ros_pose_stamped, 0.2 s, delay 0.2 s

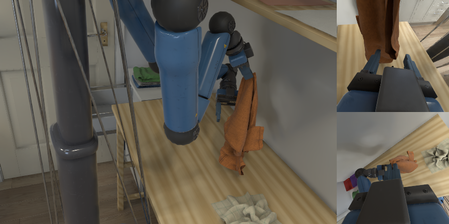R 451 -58 1221, 62 0 -79, -39 -87 -30, 3. L 471 16 993, -42 -76 -50, -87 49 0, 66. Base. Camera -254 -819 1665, 41 75 -52, 90 -44 7
right_pose: {position: {x: 0.4509, y: -0.0577, z: 1.2212}, orientation: {x: -0.914, y: 0.242, z: -0.315, w: 0.083}}
right_gripper: {position: 0.0034}
left_pose: {position: {x: 0.4714, y: 0.0164, z: 0.9932}, orientation: {x: 0.436, y: -0.747, z: 0.255, w: 0.433}}
left_gripper: {position: 0.0661}
base: {forward: 0.0000, left: 0.0000, turn_left: 0.000}

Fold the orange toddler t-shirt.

right_pose: {position: {x: 0.4507, y: -0.0578, z: 1.2214}, orientation: {x: -0.914, y: 0.242, z: -0.315, w: 0.084}}
right_gripper: {position: 0.0055}
left_pose: {position: {x: 0.4674, y: 0.0068, z: 0.9870}, orientation: {x: 0.436, y: -0.747, z: 0.256, w: 0.432}}
base: {forward: 0.0001, left: -0.0001, turn_left: 0.000}
